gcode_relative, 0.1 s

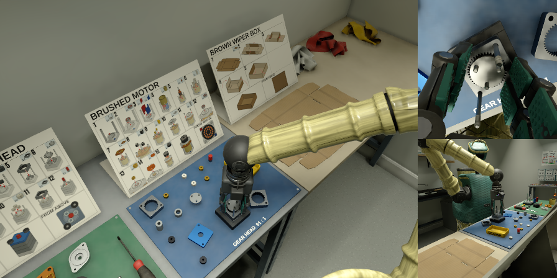R 535 -127 65, 1 0 -100, -46 -89 -1, 45. Camera 113 147 890, 61 -28 -74, -40 -92 1

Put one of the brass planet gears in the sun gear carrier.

G91 G1 X-0.6 Y-0.4 Z12.9
